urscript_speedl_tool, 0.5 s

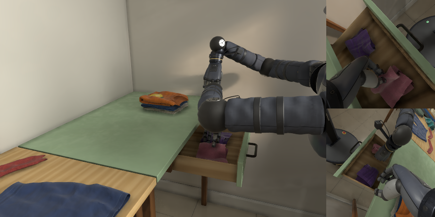R 247 284 1092, 14 95 28, -42 31 -85, 24, tips 15 27 125, 20 66 126, 4 67 126, -13 67 121, -27 69 109. L 196 453 882, -23 84 -50, -35 -55 -76, 4, tips 15 -34 126, 22 -52 126, 6 -54 127, -12 -47 122, -28 -49 110. Base. Camera 1201, -1 31 95, 100 4 0

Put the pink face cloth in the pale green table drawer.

speedl(in_tool([0.000, 0.000, 0.000, 0.00, 0.00, 0.00]), a=5) # right
rq_move(191) # right
set_thumb([0.000, 0.000, 0.000]) # right
set_index([0.000, 0.000, 0.000]) # right
set_middle([0.000, 0.000, 0.000]) # right
set_ring([0.000, 0.000, 0.000]) # right
set_little([0.000, 0.000, 0.000]) # right
speedl(in_tool([0.000, -0.053, 0.031, 0.00, 0.00, 0.00]), a=5) # left
rq_move(255) # left
set_thumb([0.000, 0.000, 0.000]) # left
set_index([0.000, 0.000, 0.000]) # left
set_middle([0.000, 0.000, 0.000]) # left
set_ring([0.000, 0.000, 0.000]) # left
set_little([0.000, 0.000, 0.000]) # left
set_base([0.000, 0.000, 0.000])
